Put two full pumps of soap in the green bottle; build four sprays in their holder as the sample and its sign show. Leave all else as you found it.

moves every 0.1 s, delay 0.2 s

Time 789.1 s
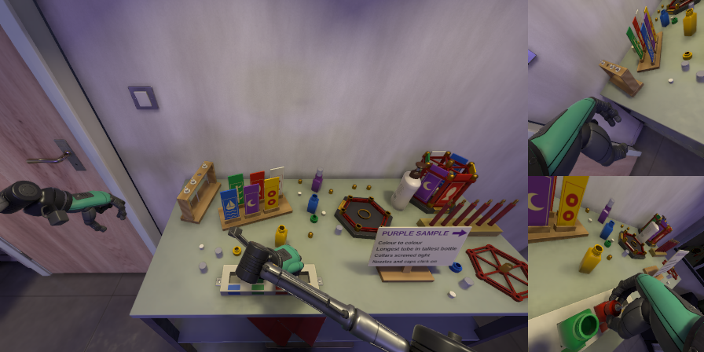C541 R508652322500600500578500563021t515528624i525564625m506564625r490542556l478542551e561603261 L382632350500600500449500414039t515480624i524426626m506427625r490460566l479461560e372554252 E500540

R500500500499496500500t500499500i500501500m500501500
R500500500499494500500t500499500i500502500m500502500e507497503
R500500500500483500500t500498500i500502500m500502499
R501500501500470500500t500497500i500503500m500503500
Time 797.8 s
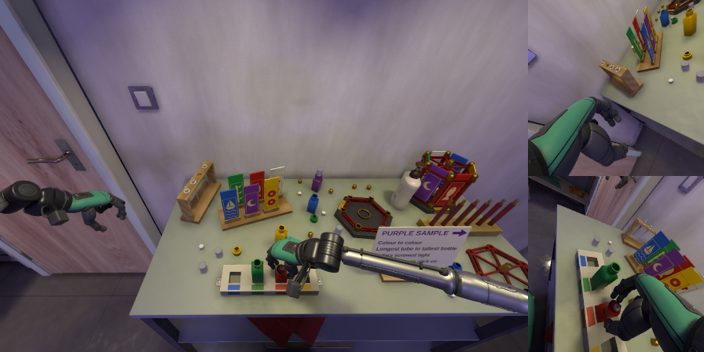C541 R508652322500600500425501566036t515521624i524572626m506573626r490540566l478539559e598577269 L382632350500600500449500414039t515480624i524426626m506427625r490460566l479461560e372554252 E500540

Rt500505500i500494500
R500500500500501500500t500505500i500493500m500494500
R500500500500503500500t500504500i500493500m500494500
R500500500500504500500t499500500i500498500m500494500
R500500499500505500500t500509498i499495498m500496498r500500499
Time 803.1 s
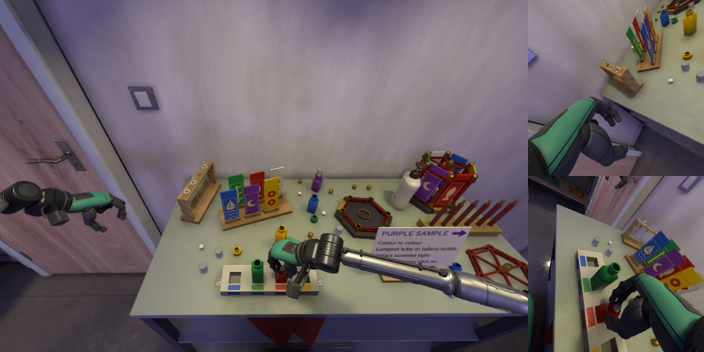C541 R508652322500600499425501566022t515527624i524563626m506564625r490541564l479539558e598578269 L382632350500600500449500414039t515480624i524426626m506427625r490460566l479461560e372554252 E500540

R500500499500520500500r500500497l501500498
R501500500500521500500l500500498
R501500500501521500500r500500497l500500498
R501500500501521499500
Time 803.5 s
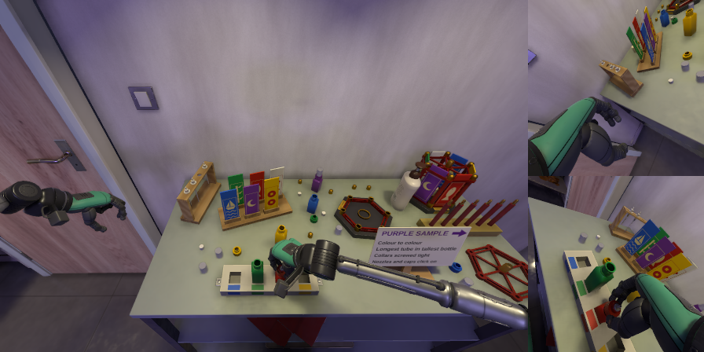C541 R508652322500600499446501584021t514528624i525563625m507564625r491540560l479540555e596583265 L382632350500600500449500414039t515480624i524426626m506427625r490460566l479461560e372554252 E500540

R501500499500521499500r500501497l500501498
R500500499500521500500
R500500500500521500500
R501501499500521499500t505526491r499501499l500501498e485512498
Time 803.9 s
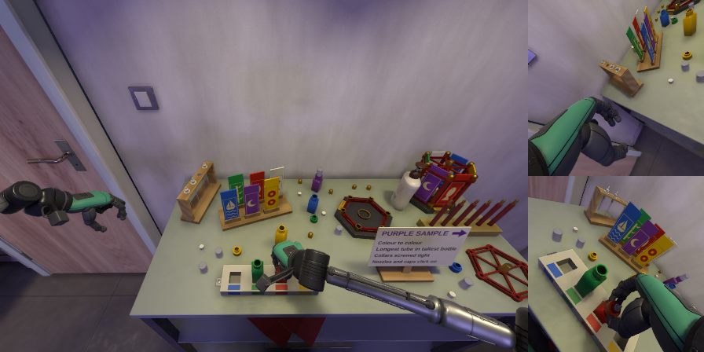C541 R508652322499600500474500597021t514528624i525563625m507564625r491541557l479540553e591589261 L382632350500600500449500414039t515480624i524426626m506427625r490460566l479461560e372554252 E500540

R501501499500521499500
R501500499500521499500
R501500499500521499500t507526491m499487495r500501499
R501501499500521499500
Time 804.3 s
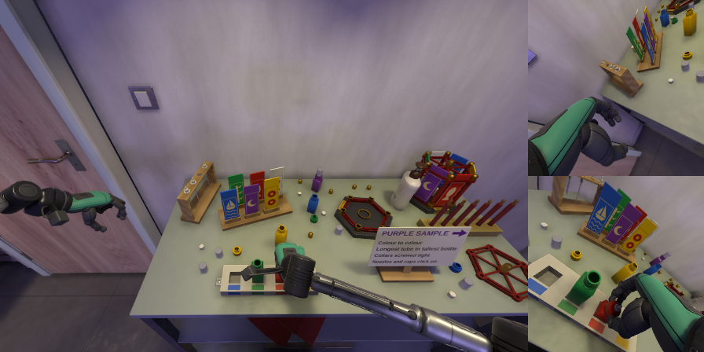C541 R508652322500600499505501600020t512528624i525562625m507564625r490542557l478541551e585594260 L382632350500600500449500414039t515480624i524426626m506427625r490460566l479461560e372554252 E500540

R501501499500522499500
R502501498500521499500t510526491
R502501498500516500500e487505501
R500500500500494500500
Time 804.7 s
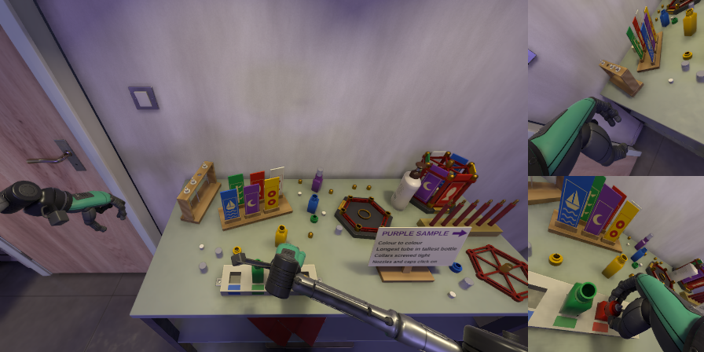C541 R508652322500600500535500594020t510529624i525562625m507565625r490543556l478541551e576599259 L382632350500600500449500414039t515480624i524426626m506427625r490460566l479461560e373554252 E500540

Rt513525491m498485494
hold
hold
hold
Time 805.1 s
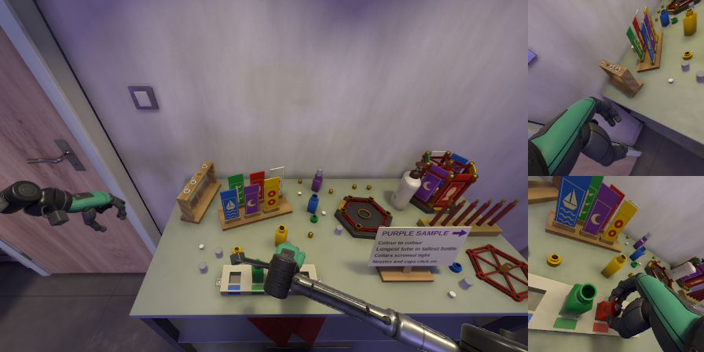C541 R508652322500600500530500595020t513529624i525563625m506564625r490543556l478541551e577598260 L382632350500600500449500414039t515480624i524426626m506427625r490460566l479461560e372554252 E500540

R501500499500506500500
R501500499500513500500
R501500499500516500500
R501500499499515500500t512526490i496486495m500487494
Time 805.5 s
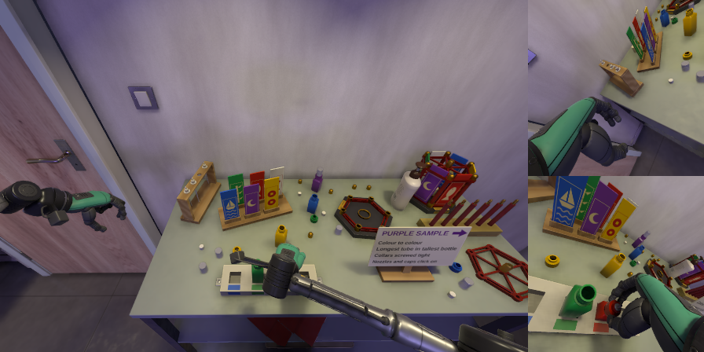C541 R508652322500600500538500592019t512529624i525563625m505564625r490543556l478541551e575599259 L382632350500600500449500414039t515480624i524426626m506427625r490460566l479461560e372554252 E500540

R501500499499509500500
hold
Rt515525491m500485494
hold
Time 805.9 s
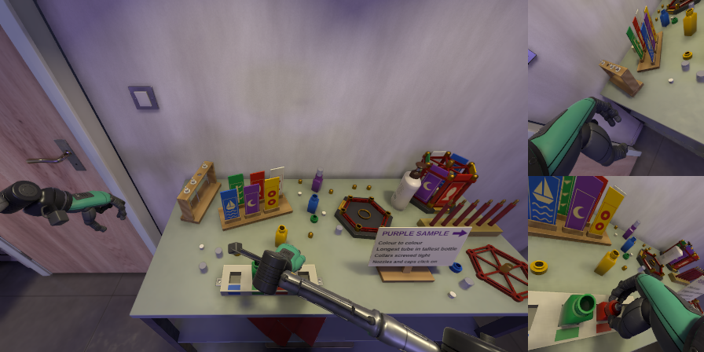C541 R508652323499600500550501587020t511529624i525563625m507565625r490543556l478541551e571601259 L382632350500600500449500414039t515480624i524426626m506427625r490460566l479461560e372554252 E500540

Rt512519494i497489497m499489496
R501499499t504507499i499496499m499496499
Rt500499500i500501500m499500500
R501499499t500499500i500501500m500501500
R502498499t501498500i500502500m500502500
R501498499500501500500t501498500i499502500
R500496500t501495500i499507500m500505500r500499501l500499501
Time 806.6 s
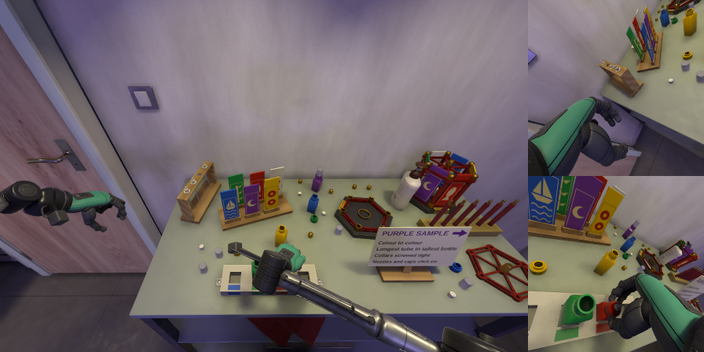C541 R508652322499600500550501587024t510527624i526565626m506567626r490543556l478541551e571601259 L382632350500600500449500414039t515480624i524426626m506427625r490460566l479461560e372554252 E500540

R499486500t503493500i499510499m500506499r500497503l501498503
R499475501t503495500i499507499r500498506l500498505
R499466501500499500500i499503500r500499504
R496461502500496500500r500500503l500500502
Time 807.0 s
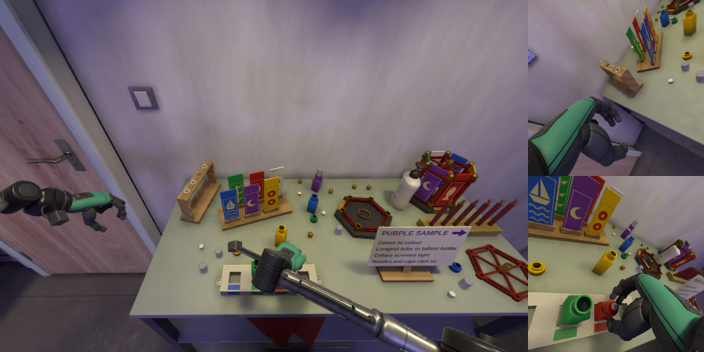C541 R508649322499600500551501586033t512522624i525571625m506571626r490541557l478540552e571601260 L382632350500600500449500414039t515480624i524426626m506427625r490460566l479461560e372554252 E500540

R481467509500491500500t501500500r500500502l500501503
R464478516500487500500r500500502
R454486521500484500500r500500502e471492526
R452489522500484500500r500500502l501500501e470489526
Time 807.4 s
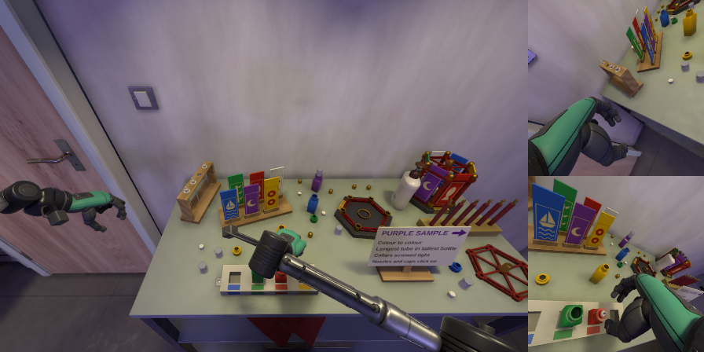C541 R503633325499600500543500590039t514520624i524574625m506573625r490540562l478540557e566599266 L382632350500600500449500414039t515480624i524426626m506427625r490460566l479461560e372554252 E500540

R452490522500484500500r500500502l501500501
R452491522500483500500r500500502
R452491522500483501500l500499501
R452491522500483501500
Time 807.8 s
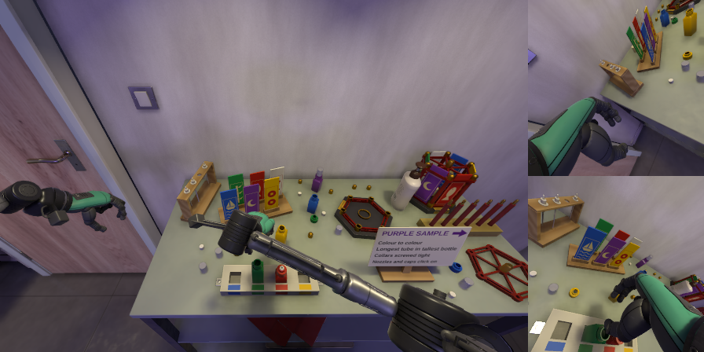C541 R483629334501600500520500598039t515520624i524574625m506573625r490540565l479540559e553594276 L382632350500600500449500414039t515480624i524426626m506427625r490460566l479461560e372554252 E500540

R452491522500483501500e470477521
R451491522500483501500e472467527
R452490522501484501500e472460527
R456490521501485501500e471459522
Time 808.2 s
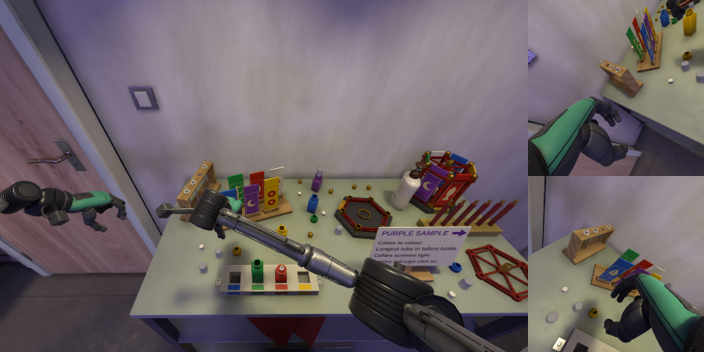C541 R464626343501600499498501600039t515520624i524574625m506573625r490540566l478539559e542587283 L382632350500600500449500414039t515480624i524426626m506427625r490460566l479461560e372554252 E500540

R464492517500488501500e474465513
R474494512500491502500e479476507
R487497507e489488503
R497499503
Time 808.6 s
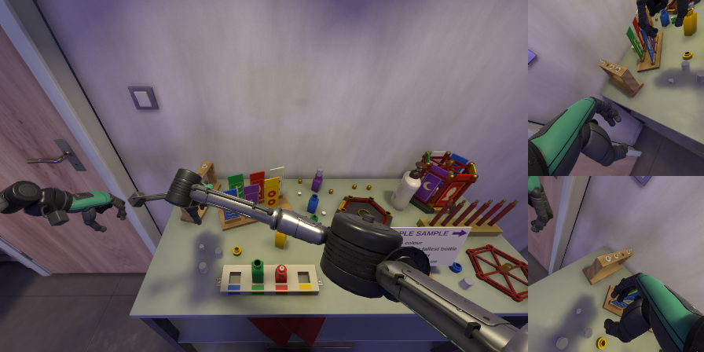C541 R445622352501600499475501597039t515520624i524574625m506573625r490540566l478539559e528569292 L382632350500600500449500414039t515480624i524426626m506427625r490460566l479461560e372554252 E500540

hold
hold
R500500500500500500500
R499504500e501498504 L500504500e500507499
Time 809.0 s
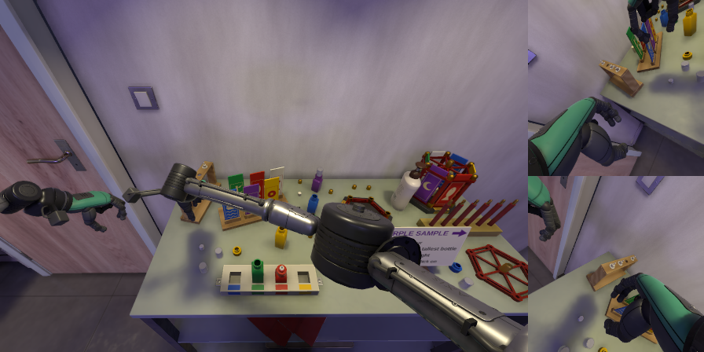C541 R442621353500600500473500596039t515520624i524574625m506573625r490540566l478539559e527568292 L382632350500600500449500414039t515480624i524426626m506427625r490460566l479461560e372554252 E500540

R499510500e502499508 L500511500e501517498
R501518501e503507508 L500519500e501527497
R500523501e502517505 L500523500e501531498
R500528500e501525502 L500528500e502534499
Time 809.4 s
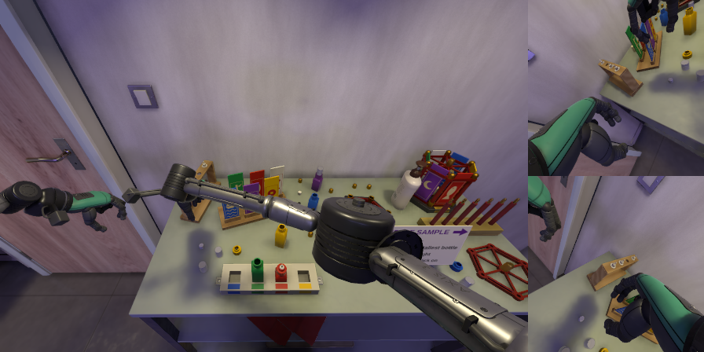C541 R442622353500600500473500596039t515520624i524574625m506573625r490540566l478539559e527565294 L382632349500600500449500414039t515480624i524426626m506427625r490460566l479461560e373558252 E500540

R500526500e501526502 L500526500e502531499
R500521500e502523503 L500521500e500526499
R500519500e502522504 L501519500500500500500e500524499
R501520500e502523504 L500520500e500524499
